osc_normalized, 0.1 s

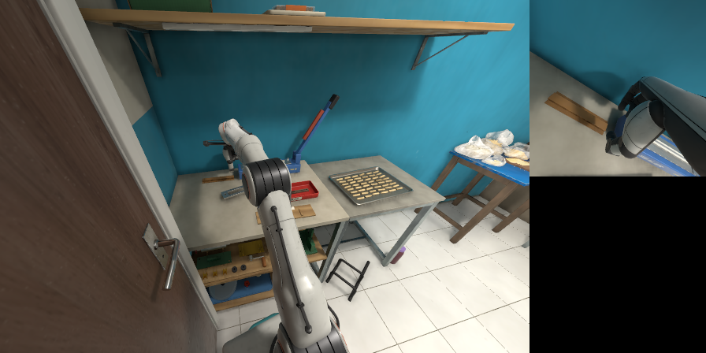R 867 -40 882, 0 0 -100, 97 -23 0, 35, tips 22 26 168, 22 103 163, 8 62 106, -14 57 93, -31 55 85. Camera 23 121 1423, 74 -32 -59, -40 -92 0

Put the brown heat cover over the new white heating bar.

[0.031, 0.137, -0.028, -0.007, 0.004, 0.008, 0.59, -0.004, -0.001, 0.012, 0.003, -0.022, 0.003, 0.000, 0.000, 0.000, 0.000, 0.000, 0.000, 0.000, 0.000, 0.000]
